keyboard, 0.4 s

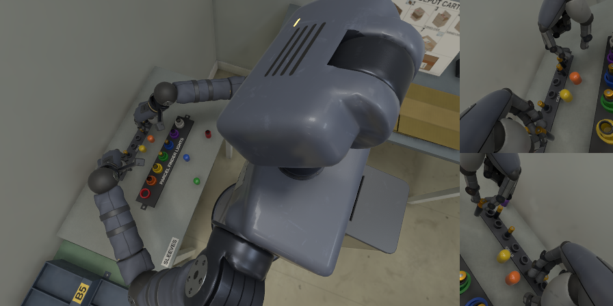R -303 817 402, 0 100 0, -100 0 -3, 22, tips 15 29 124, 24 65 125, 7 65 125, -10 40 65, -22 40 57. L -377 814 241, 0 100 0, 46 0 -89, 4, tips 15 -39 124, 24 -58 126, 6 -57 126, -10 -40 63, -21 -39 56. Base. Camera 1777, 0 94 34, 100 0 0

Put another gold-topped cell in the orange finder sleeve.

R> a47 f14 w38 e2 x1 L> d60 r15 s30 q5 x4 thumb 1 -3 -1 index -1 2 -1 middle 0 2 -1 ring 0 -1 -4 little -1 -1 -3
